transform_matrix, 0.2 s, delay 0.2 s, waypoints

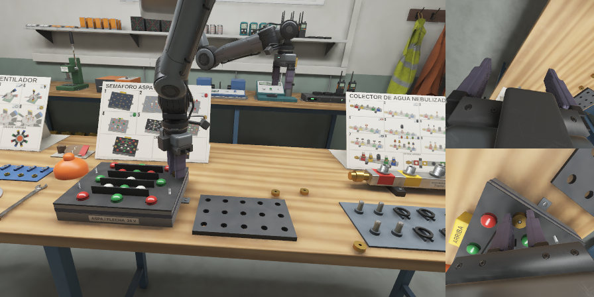R -29 -356 70, 0 0 -100, 40 -92 0, 24. L 460 -50 271, 0 0 -100, 0 -100 0, 94. Base. Camera -104 -979 399, 30 88 -38, 95 -30 4
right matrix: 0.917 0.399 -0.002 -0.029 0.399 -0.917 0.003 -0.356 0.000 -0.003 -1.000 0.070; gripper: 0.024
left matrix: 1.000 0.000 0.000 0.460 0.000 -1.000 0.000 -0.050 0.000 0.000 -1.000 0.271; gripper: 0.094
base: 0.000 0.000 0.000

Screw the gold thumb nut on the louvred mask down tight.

right matrix: 0.901 -0.433 -0.003 -0.029 -0.433 -0.901 0.002 -0.356 -0.004 -0.001 -1.000 0.070; gripper: 0.000
left matrix: 1.000 0.000 0.000 0.461 0.000 -1.000 0.000 -0.050 0.000 0.000 -1.000 0.271
